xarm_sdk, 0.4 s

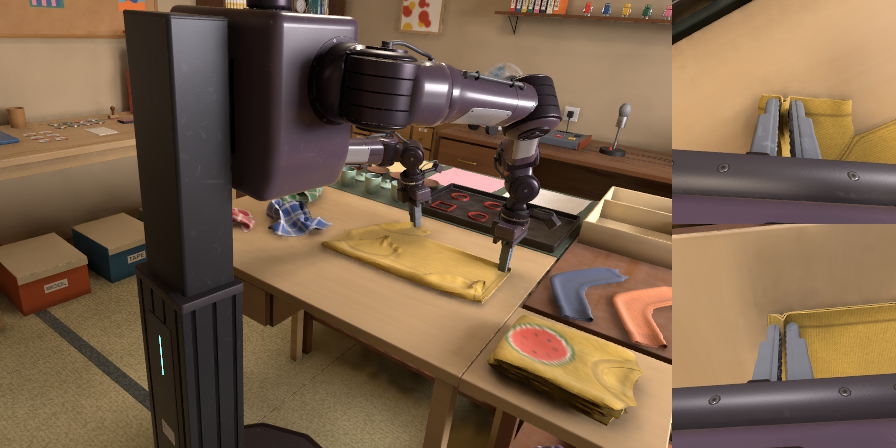R 607 -225 794, 0 0 -100, -99 -14 0, 4. L 653 79 796, 20 -8 -98, -38 -92 0, 9. Base. Camera -455 -667 1332, 66 64 -39, 71 -70 6
right.set_servo_cartesian([606.8, -225.5, 794.2, -179.8, 0.0, -81.7])
right.set_gripper_position(32)
left.set_servo_cartesian([653.2, 79.2, 795.8, -179.8, -12.3, -22.6])
left.set_gripper_position(72)
base.move(0.0, 0.0, 0.0)

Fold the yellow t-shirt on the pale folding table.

right.set_servo_cartesian([604.1, -226.7, 791.0, -178.8, 0.1, -81.7])
right.set_gripper_position(0)
left.set_servo_cartesian([648.5, 78.7, 800.5, -180.1, -13.3, -21.0])
left.set_gripper_position(50)
base.move(-0.2, -0.1, 0.0)
